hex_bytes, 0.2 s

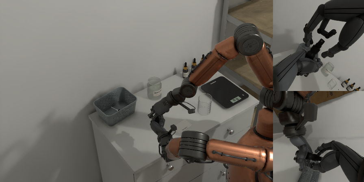R 34 1156 1161, -23 88 41, -87 0 -49, 32, tips 12 17 105, 20 61 106, 5 62 105, -8 34 56. L 56 1201 1208, 37 1 93, 93 0 -37, 0, tips 22 -54 89, 17 -34 56, 2 -30 52, -8 -29 47. Camera 2218, -3 66 75, 100 5 0

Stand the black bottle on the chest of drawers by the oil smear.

7FF805802800800800AF780483E8018007B68007FF7BF800800800800800800800800800800FFF800800800800800800800800800800800800
